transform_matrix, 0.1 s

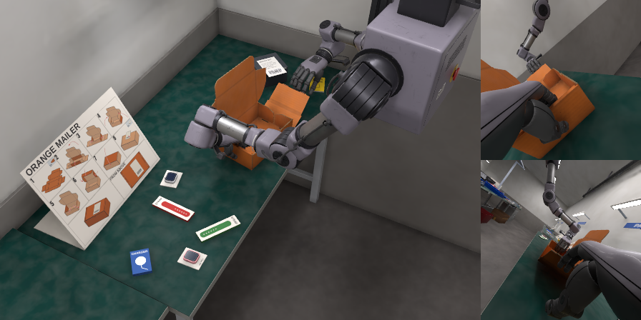R 441 -328 843, 4 53 -84, 6 84 54, 62, tips 15 9 124, 24 85 125, 5 86 125, -14 86 122, -36 85 109. L 480 74 815, -4 -20 -98, 21 96 -21, 4, tips 16 -40 123, 22 -60 125, 5 -58 124, -12 -56 122, -30 -55 109. Base. Camera -282 1145 2112, 40 -58 -71, -82 -57 0
right matrix: -0.997 0.065 0.043 0.441 0.078 0.842 0.533 -0.328 -0.001 0.535 -0.845 0.843; gripper: 0.062; thumb: 0.015 0.009 0.124; index: 0.024 0.085 0.125; middle: 0.005 0.086 0.125; ring: -0.014 0.086 0.122; little: -0.036 0.085 0.109
left matrix: -0.977 0.208 -0.037 0.480 0.211 0.956 -0.205 0.074 -0.008 -0.208 -0.978 0.815; gripper: 0.004; thumb: 0.016 -0.040 0.123; index: 0.022 -0.060 0.125; middle: 0.005 -0.058 0.124; ring: -0.012 -0.056 0.122; little: -0.030 -0.055 0.109
base: 0.000 0.000 0.000

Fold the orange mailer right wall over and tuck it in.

right matrix: -0.997 0.064 0.044 0.443 0.078 0.800 0.595 -0.299 0.003 0.597 -0.802 0.844; ring: -0.014 0.085 0.122; little: -0.036 0.086 0.109
left matrix: -0.978 0.204 -0.041 0.477 0.209 0.957 -0.203 0.074 -0.002 -0.207 -0.978 0.809; gripper: 0.000; thumb: 0.018 -0.062 0.113; index: 0.021 -0.043 0.118; middle: 0.005 -0.049 0.121; ring: -0.012 -0.053 0.121; little: -0.028 -0.053 0.108
